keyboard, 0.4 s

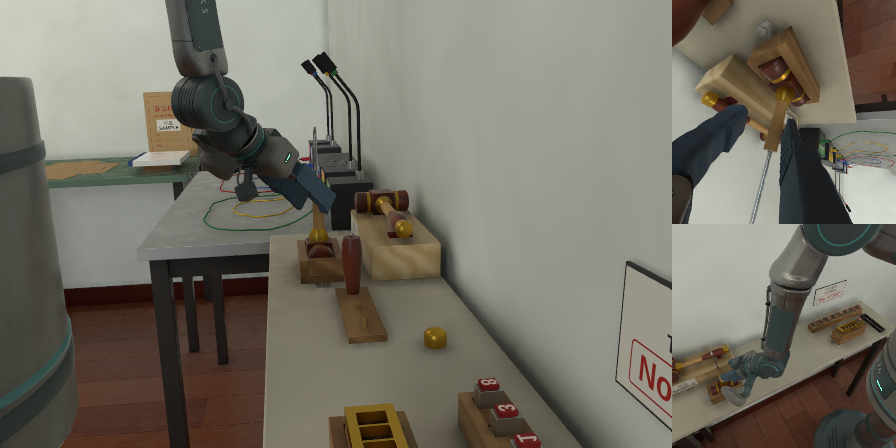R -63 202 982, 46 68 58, -78 0 63, 46. Base. Camera 1155, -1 24 97, 100 3 0

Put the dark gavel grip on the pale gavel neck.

> d12 f9 s78 e4 x1
